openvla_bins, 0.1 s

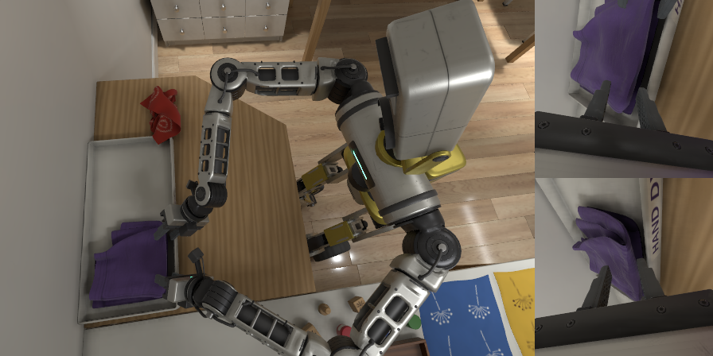R -278 157 792, -69 56 46, 64 15 76, 38. L -262 264 757, -77 1 64, 64 15 76, 38. Base. Camera 1688, 8 -32 -94

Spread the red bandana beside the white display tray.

136 125 122 128 128 128 87 136 125 122 128 128 128 87 128 128 128
